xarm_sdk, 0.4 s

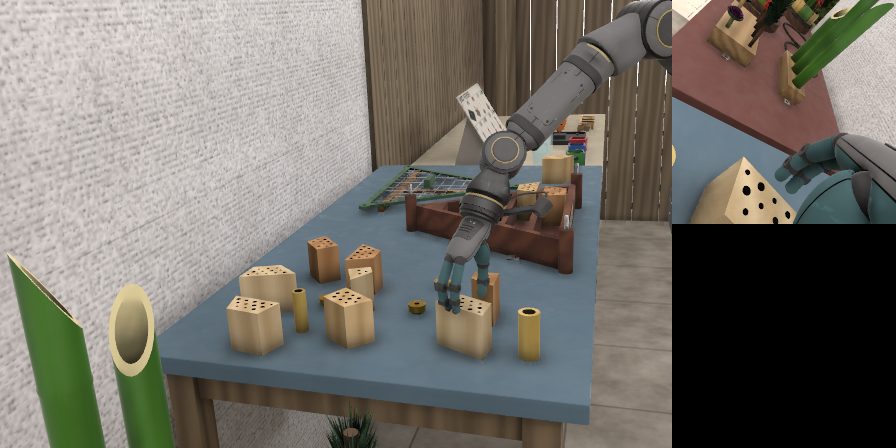R 475 411 80, 0 0 -100, 46 89 0, 56, tips 13 5 105, 20 74 106, 6 73 105. Base. Camera 291 1367 491, 35 -89 -28, -93 -35 -8
arm.set_servo_cartesian([475.0, 410.9, 80.1, 179.8, 0.2, 152.5])
arm.set_gripper_position(591)
arm.move_thumb(12.9, 4.9, 104.6)
arm.move_index(20.2, 73.9, 105.6)
arm.move_middle(5.6, 73.1, 105.3)
base.move(0.0, 0.0, 0.0)

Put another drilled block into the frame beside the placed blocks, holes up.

arm.set_servo_cartesian([474.3, 410.8, 65.3, 179.7, 0.3, 152.5])
arm.set_gripper_position(597)
arm.move_thumb(12.2, 4.9, 104.6)
arm.move_index(20.2, 74.1, 105.5)
arm.move_middle(5.6, 73.3, 105.3)
base.move(-0.1, 0.1, 0.0)
